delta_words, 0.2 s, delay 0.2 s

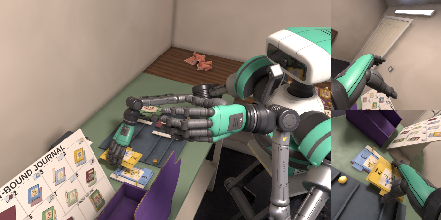R -106 931 1033, 3 99 13, -40 13 -91, 96, tips 0 6 125, 22 132 105, 4 132 108, -12 131 104, -30 123 86. L 51 369 564, -89 11 44, 45 22 86, 96, tips 15 12 123, 21 -106 124, 4 -106 125, -13 -107 122, -28 -104 102. Base. Camera 979, 3 56 83, 100 -6 0

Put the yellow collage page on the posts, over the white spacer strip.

R right 6 near 7 tipaway 0t500507501i499497503m500498501r500499501l500501499 L right 0
